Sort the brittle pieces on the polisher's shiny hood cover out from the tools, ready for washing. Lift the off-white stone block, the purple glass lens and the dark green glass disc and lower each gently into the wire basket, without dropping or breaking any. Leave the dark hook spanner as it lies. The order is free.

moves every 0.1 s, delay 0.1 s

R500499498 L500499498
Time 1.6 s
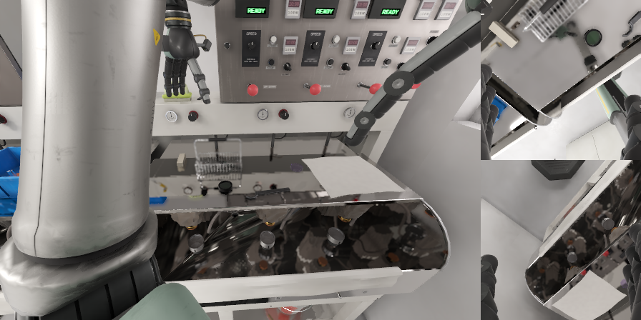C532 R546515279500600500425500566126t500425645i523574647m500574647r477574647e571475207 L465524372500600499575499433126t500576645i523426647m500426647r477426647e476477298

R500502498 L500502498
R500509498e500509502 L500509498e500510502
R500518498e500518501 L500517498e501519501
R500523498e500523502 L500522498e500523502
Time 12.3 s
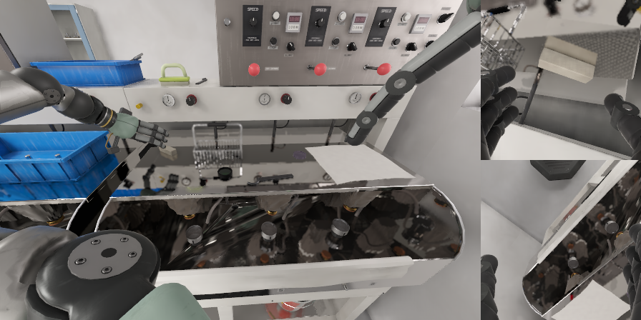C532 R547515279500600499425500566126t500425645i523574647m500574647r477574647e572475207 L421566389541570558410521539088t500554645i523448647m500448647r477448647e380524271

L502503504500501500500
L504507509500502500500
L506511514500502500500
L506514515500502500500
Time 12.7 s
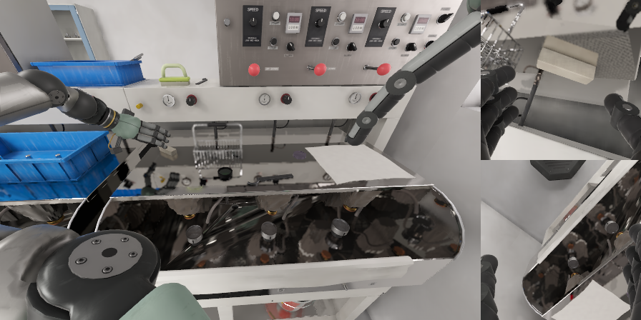C532 R547515279500600500425500566126t500425645i523574647m500574647r477574647e572475207 L422568392542570557411521540088t500554645i523448647m500448647r477448647e380524275

L506515513
L505513509
L504511505
L503509502
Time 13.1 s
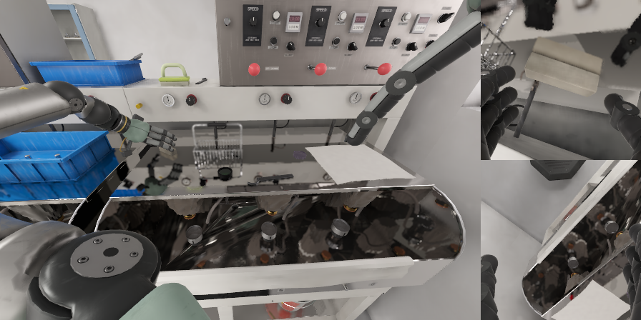C532 R547515279500600499425500566126t500425645i523574647m500574647r477574647e572475207 L425575398543571556412521541088t500554645i523448647m500448647r477448647e380527282

L502506500t500495500i500501500m500501500r500501500
L501503499500501500500t500492500i500504500m500504500r500505500
L501501499t500491500i500508500m500508500r500508500
L500500499t500491500i500510500m500510500r500511500
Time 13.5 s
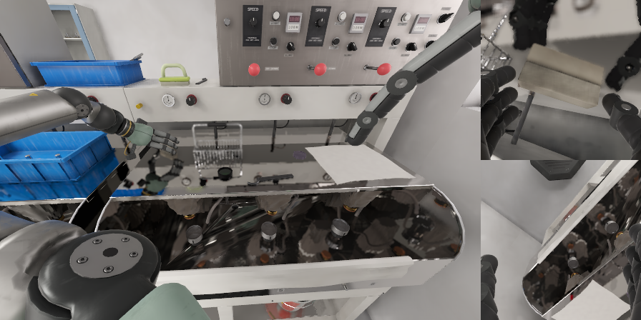C532 R547515279500600500425500566126t500425645i523574647m500574647r477574647e572475207 L426578399544570556412521542082t500549645i523450647m500450647r477451647e380528283

Lt500502500i500499500m500499500r500501500
Lt500499500i500501500m500499500r500499500
Lt500494500i500503500m500501500r500501500
L500499498t500487500i500508500m500507500r500506500
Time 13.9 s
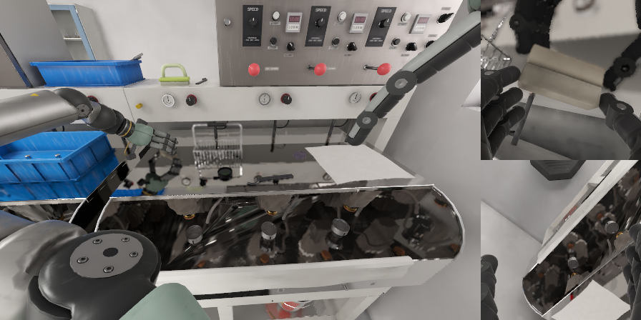C532 R547515279500600500425500566126t500425645i523574647m500574647r477574647e572475207 L426578399544571556412521542075t500546645i523453647m500454647r477455647e380528283

Lr500507500
L500498498t500487498i500512499m500508499r500508499
L500495498m500509499
L500490497t500487498i500513499m500510499r500504499
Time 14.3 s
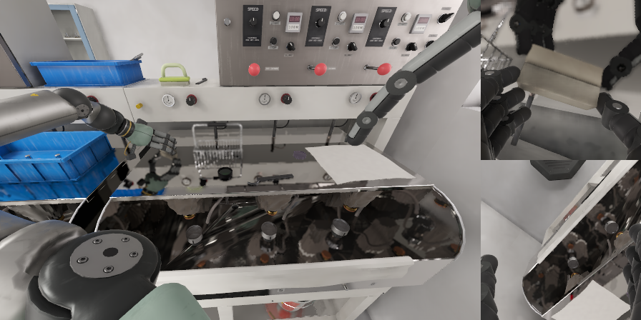C532 R547515279500600499425500566126t500425645i523574647m500574647r477574647e572475207 L426578399544571556412521542069t500543645i523453647m500456647r477464646e380528283

L498483494r500502500
L497477491
L504469485501498500500
L514465480500495500500
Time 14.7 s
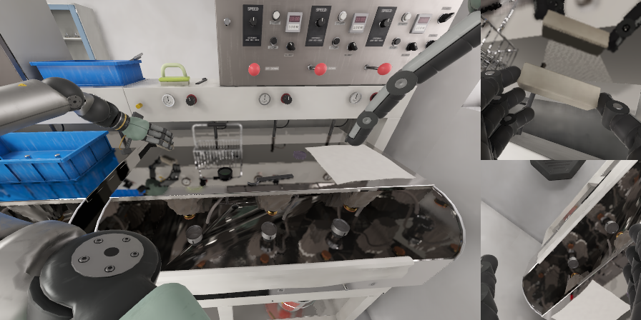C532 R547515279500600499425500566126t500425645i523574647m500574647r477574647e573475207 L426569396543570557411521541069t500543645i523454647m500456647r477466646e381524279

L529467476500493500500
L543474475500491500500e501496495
L552482478500489501500e501499508
L554490482500489501500
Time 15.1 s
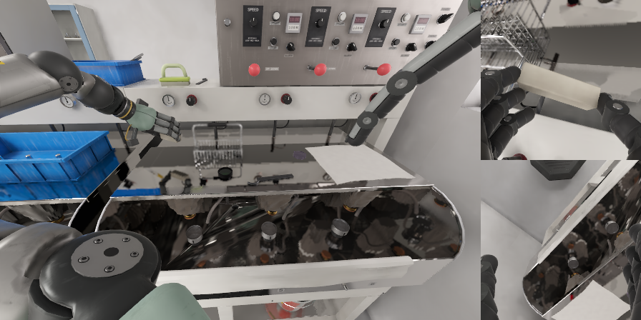C532 R547515279500600500425500566126t500425645i523574647m500574647r477574647e572475207 L439558387536570561407520531069t500543645i523454647m500456647r477466646e381522276

L557496485500488501500
L555500487500488501500
L553503490500488501500
L549504494500489501500e533473543
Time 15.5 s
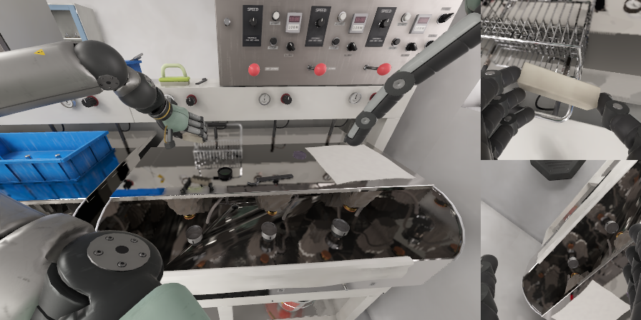C532 R547515279500600499425500566126t500425645i523574647m500574647r477574647e572475207 L465558381521571568402518511069t500543645i523454647m500456647r477466646e390511291

L543505498500491501500e536475539
L538507501501491500500
L530507501501493500500
L519504500500496500500
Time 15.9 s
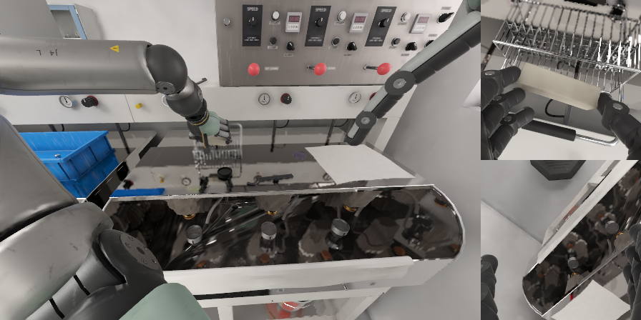C532 R547515279500600499425500566126t500425645i523574647m500574647r477574647e572475207 L481561382511571570401517498069t500543645i523454647m500456647r477466646e406499304

L510501499
hold
hold
hold
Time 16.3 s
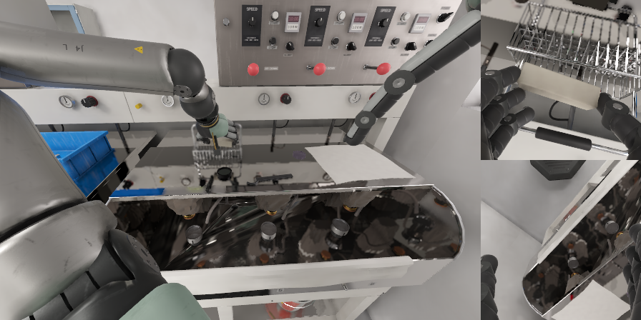C532 R547515279500600500425500566126t500425645i523574647m500574647r477574647e572475207 L483562382510571570402517496069t500543645i523454647m500456647r477466646e410497305

L501499499501500500500
L501500501502500500500
L500501503503500501500
L499504507505501501500
